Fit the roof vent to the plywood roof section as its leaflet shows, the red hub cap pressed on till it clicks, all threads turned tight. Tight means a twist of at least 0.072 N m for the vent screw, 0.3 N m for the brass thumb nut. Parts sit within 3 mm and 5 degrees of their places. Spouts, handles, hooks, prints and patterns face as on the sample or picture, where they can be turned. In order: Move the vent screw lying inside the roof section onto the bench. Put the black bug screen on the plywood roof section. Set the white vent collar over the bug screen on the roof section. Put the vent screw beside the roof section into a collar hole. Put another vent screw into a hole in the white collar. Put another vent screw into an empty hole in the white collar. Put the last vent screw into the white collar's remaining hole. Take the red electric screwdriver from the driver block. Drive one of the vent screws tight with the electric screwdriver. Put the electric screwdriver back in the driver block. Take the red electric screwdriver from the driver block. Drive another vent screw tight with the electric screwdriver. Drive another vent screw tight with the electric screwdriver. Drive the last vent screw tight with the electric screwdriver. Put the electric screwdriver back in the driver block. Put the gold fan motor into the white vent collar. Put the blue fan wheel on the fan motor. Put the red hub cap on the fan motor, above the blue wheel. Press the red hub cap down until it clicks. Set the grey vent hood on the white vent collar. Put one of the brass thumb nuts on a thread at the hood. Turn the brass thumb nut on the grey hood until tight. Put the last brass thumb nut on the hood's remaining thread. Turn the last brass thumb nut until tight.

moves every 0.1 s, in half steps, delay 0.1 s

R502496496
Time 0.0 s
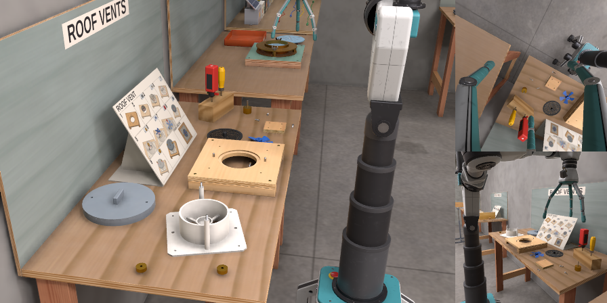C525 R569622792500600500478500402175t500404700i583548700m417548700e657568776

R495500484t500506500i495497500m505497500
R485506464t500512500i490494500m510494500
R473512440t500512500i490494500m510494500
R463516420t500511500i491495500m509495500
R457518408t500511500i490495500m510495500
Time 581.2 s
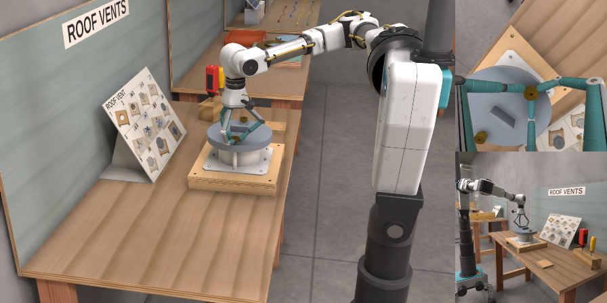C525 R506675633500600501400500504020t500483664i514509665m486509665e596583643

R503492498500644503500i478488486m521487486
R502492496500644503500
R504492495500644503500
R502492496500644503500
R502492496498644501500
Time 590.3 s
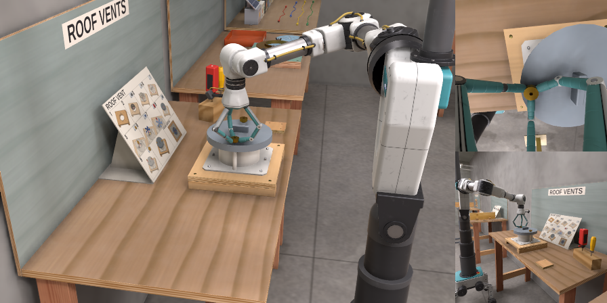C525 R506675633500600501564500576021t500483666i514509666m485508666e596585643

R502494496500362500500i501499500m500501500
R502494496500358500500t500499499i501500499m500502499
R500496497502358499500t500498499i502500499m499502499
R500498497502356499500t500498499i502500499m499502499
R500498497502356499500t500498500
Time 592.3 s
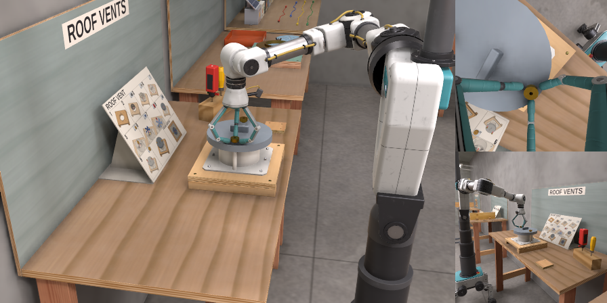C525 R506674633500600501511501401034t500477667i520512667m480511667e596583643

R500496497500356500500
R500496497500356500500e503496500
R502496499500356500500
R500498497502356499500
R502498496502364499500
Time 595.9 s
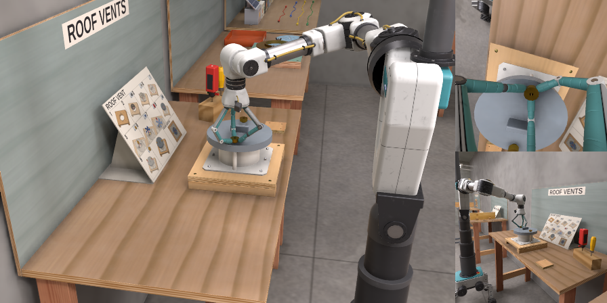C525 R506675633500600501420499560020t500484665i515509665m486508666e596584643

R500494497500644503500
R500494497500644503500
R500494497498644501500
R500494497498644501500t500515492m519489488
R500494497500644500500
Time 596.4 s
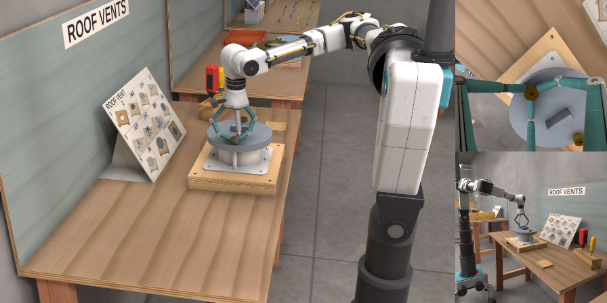C525 R506675633499600501497499600020t500484665i515509665m486508666e596584643

R502494496500644500500e498494501
R502494496500620500500
R502494496501578502500
Rt500513493i482491489m517490489
Rt500509496i487494493m513492493
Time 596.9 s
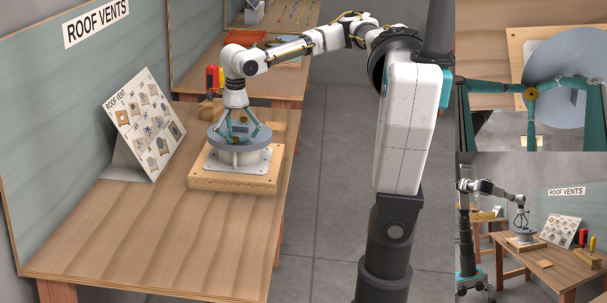C525 R506675633500600501572500570021t500484665i515509665m486509666e596584643

hold
R502494496500500500500m513492492
R500494497500492500500t500507496i489495494m510494494
R500494497500456500500t500503499i496498499m504498499
R500496497500412500500t500499500i500500501m500500501
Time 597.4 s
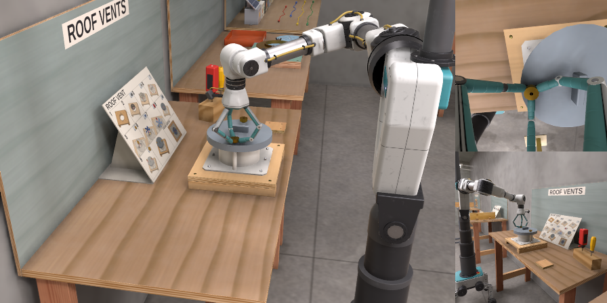C525 R506675633500600501571500571022t500483666i515509666m485509666e596584643

R502496496500380500500t500499500i501500500m500501500
R503496498502364499500t500498499i501500499m500501499
R503498498502358499500t500498500i502500499m499501499
R502498499502356499500t500497500i502501499m499501499
R500498497500356497500t500499500
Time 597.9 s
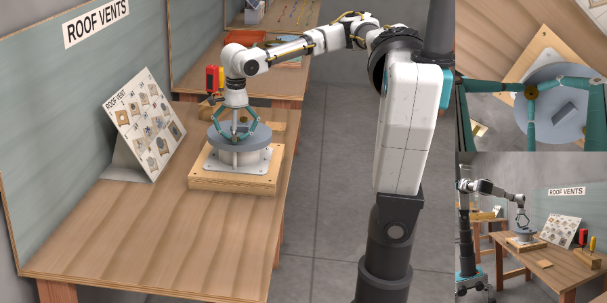C525 R506675633499600501485499599028t500479666i518510666m483510666e596584643

R500498497500356497500
R502498496502356499500t500499500m498501500
R503498498502356499500t500499501i501500501m498501501e503496500
R503496498502356499500t500499501
R500496497502356499500t500499501
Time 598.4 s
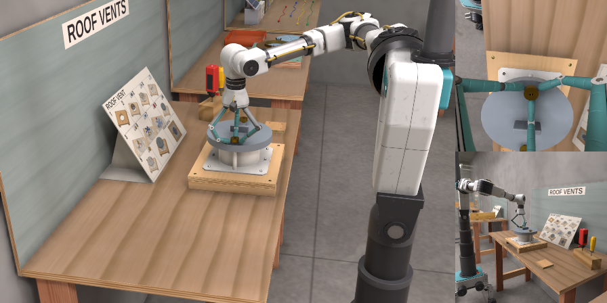C525 R506675633499600501409499540032t500478667i519511667m481511667e596584643

R500496497500356497500
R500498497500356497500
R503498498500356497500
R503498498500356500500e503496500
R502496496500358500500
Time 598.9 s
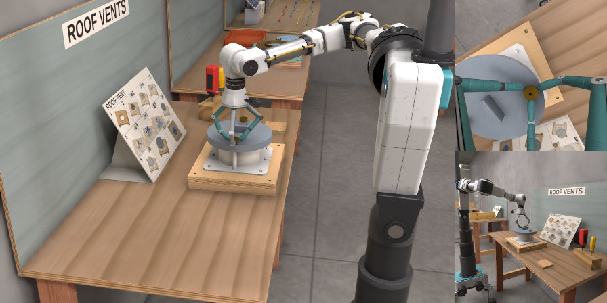C525 R506675633500600501412500453032t500477667i520511667m480512667e596584643

R500496497500358500500
R500496497502356499500
R502498499502356499500
R503498498502356499500
R502498496502356499500e498492501
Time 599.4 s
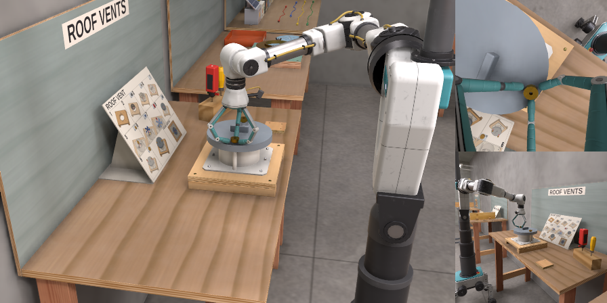C525 R506675633500600501492501400032t500477667i520511667m480512667e596584643

R502496496502356499500
R500496497502356499500
R502496499502356499500
R503498498502356499500
R503498498500356500500
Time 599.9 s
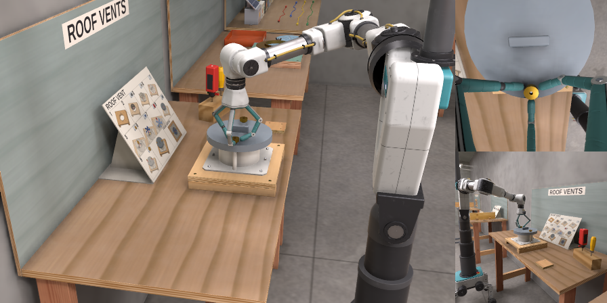C525 R506675633500600501585501448032t500477667i520511667m480512667e596583644

R502498496499364498500
R500496497500402500500
R500496497500444500500
hold
hold
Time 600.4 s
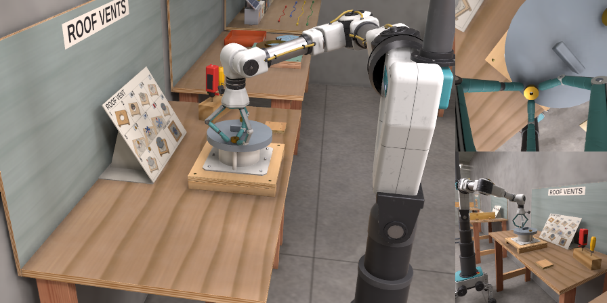C525 R506675633499600500600501508032t500477667i520511667m480512667e596583643

hold
hold
Rt500504500i496498500m504498500
R503498498500508500500
R503498498500544500500t500504500i496498500m504497500
R502498499500586500500t500504498i495497498m505497498
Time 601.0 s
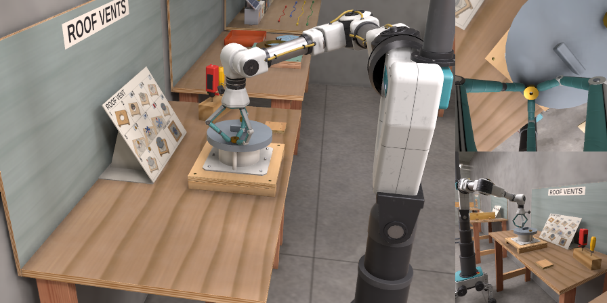C525 R506675633499600500600501506025t500481667i517510667m484510667e596583643

R502498499500620500500t500512493i486492492m513492492
R502498499500636500500t500519487i478488485m521488485
R502496499501642502500t500517489i481489487m519489487
R503496498501644502500i480489487m520488487e501492502
R502494496501644502500t500517489i479488486m521487486
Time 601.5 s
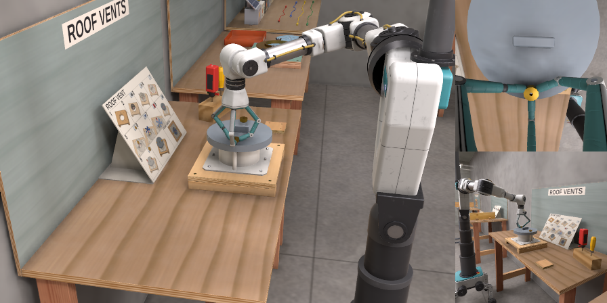C525 R506675633500600501572501430021t500483665i515508665m486509665e596584643

R502494496500644503500t500519488i477487484m523485484
R503494498500644503500i477487485m522486485
R503494498500644503500t500518489
R503494498498644501500i478487486m522486486
R503494498500644500500
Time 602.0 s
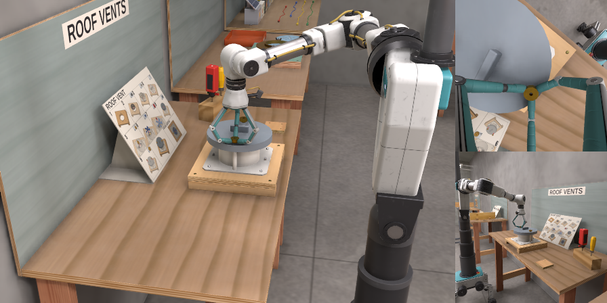C525 R506675633499600501480501402020t500483665i514508665m486509665e596583644

R502494496500644500500
R502494496501644502500t500517490i479488487m521487486
R502494496500644503500
R503494498500644503500
R503494498500644503500
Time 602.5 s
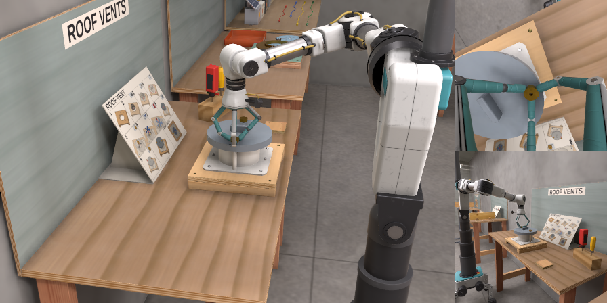C525 R506675633500600501403500474020t500483665i514509665m486509665e596584643

R503494498498644501500e500496500
R502494496498644501500
R502494496498644501500
R502494496501644502500t500516491m520487487
R502494496501644502500
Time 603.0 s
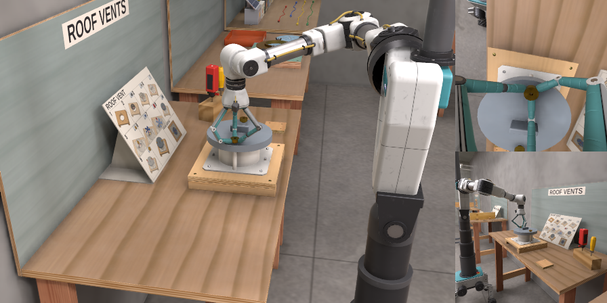C525 R506675633500600500426500567020t500484665i515508665m486509665e596584643

R502494496501644502500
R503494498500644503500
R503494498500644503500
R503494498498644501500e501492502
R502494496498644501500
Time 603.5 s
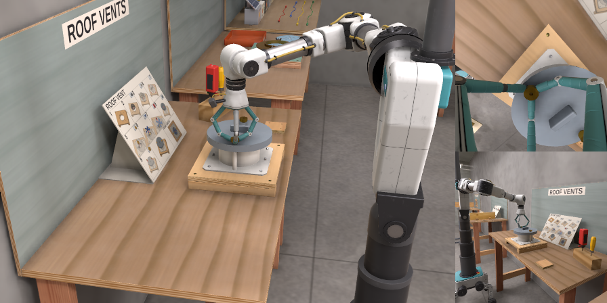C525 R506675633500600501517499599020t500483665i515508665m486509665e596584643

R502494496498636501500
R502494496501600502500t500516491i479489487m519487487
hold
hold
hold
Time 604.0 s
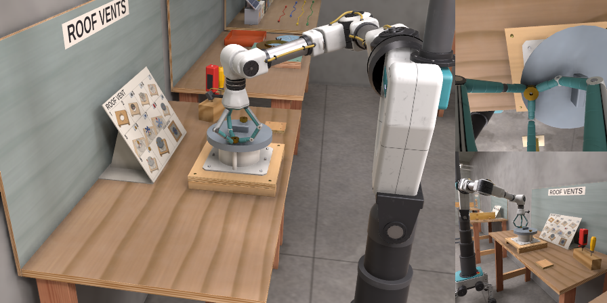C525 R506675633500600501571500570020t500483665i515508665m486509665e596584643

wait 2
Rt500508496i489494494m510493494
Rt500499500i499500500m501500500
Ri500500501m499500500
Rt500499500i501500500m499500500
Rt500499499i501500499m499500499
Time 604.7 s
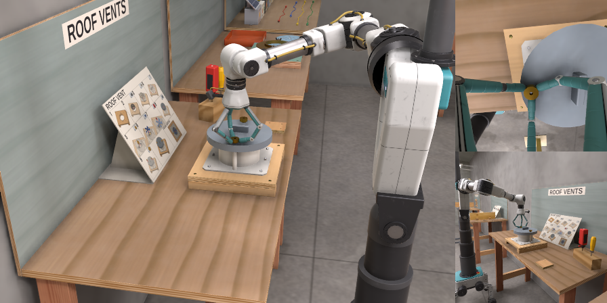C525 R506675633499600501572500569026t500480665i518509667m484510666e596584643

Rt500498500i501501499m498501500
Rt500498500i501501499m498501500
Rt500499500
Rt500501500
Rt500500501i501501500m498501500
Rt500498501i502501501m498501501
Rt500498501
Rt500498501i501501501m499500501
Rt500499501
R502496499
R502496499499500498500
R502496499497494500500
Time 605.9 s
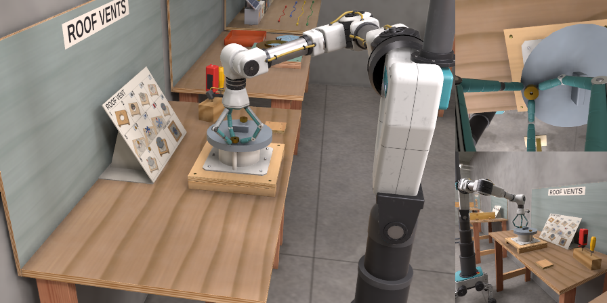C525 R506675633500600501572500569033t500477667i520511667m480512667e596584643

R502496499497456500500
R502496499500412500500
R500498497500376500500
R502498496500360500500
R500498497500356500500
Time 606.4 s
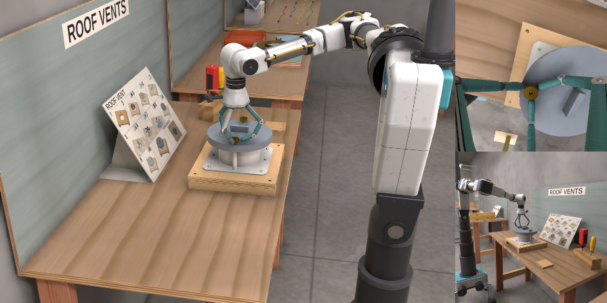C525 R506675633500600500532500595033t500477667i520511667m480512667e596584643

R502498496500354500500
R503496498500354500500
R502496496500360500500
R500496497500398500500
R500498497500442500500
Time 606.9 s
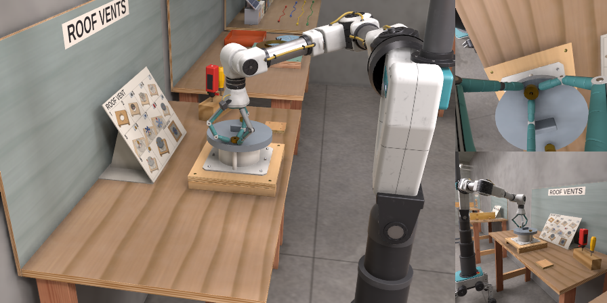C525 R506675633500600500433500575033t500477667i520511667m480512667e596584643

hold
hold
hold
hold
Rt500505500i496498500m504497500
hold
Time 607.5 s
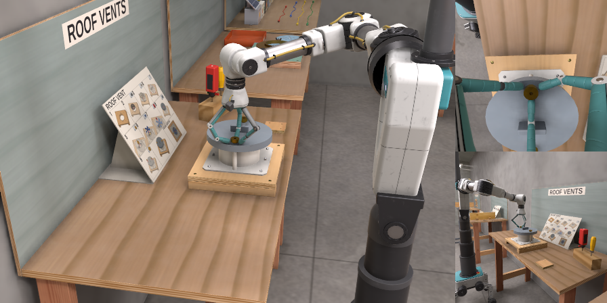C525 R506675633500600500426500567031t500478667i519511667m481511667e596584643

Rt500505500i496498500m504497500
Rt500499500i496498500m504498500
Rt500505497i495497497m506497497
Rt500517490i482489489m518489488
Rt500527481i471483478m529483477
Rt500528479i468482474m532481474
